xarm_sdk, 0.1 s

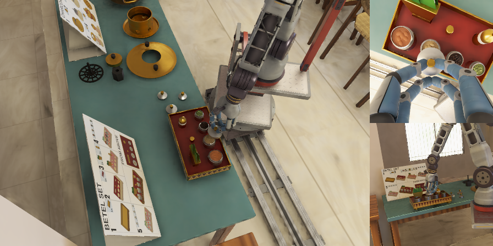R 674 -186 126, 21 -18 -96, -64 -77 1, 9, tips 18 -12 146, 18 12 146, -18 6 144, -18 -4 143. Base. Camera 1305 -248 1105, -53 -6 -84, -17 99 3
arm.set_servo_cartesian([673.8, -185.8, 125.8, 179.7, -16.4, -39.6])
arm.set_gripper_position(58)
arm.move_thumb(18.3, -12.4, 146.0)
arm.move_index(18.4, 12.2, 146.0)
arm.move_middle(-18.4, 6.0, 143.5)
arm.move_ring(-18.4, -4.4, 143.4)
base.move(0.0, 0.0, 0.0)

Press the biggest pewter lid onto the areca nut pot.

arm.set_servo_cartesian([715.4, -159.0, 124.6, 180.0, -16.1, -38.7])
arm.set_gripper_position(0)
arm.move_thumb(18.3, 5.1, 137.4)
arm.move_index(17.4, -13.4, 133.0)
arm.move_middle(-18.4, -11.1, 134.5)
arm.move_ring(-18.4, 12.6, 134.4)
base.move(0.2, 0.0, 0.0)
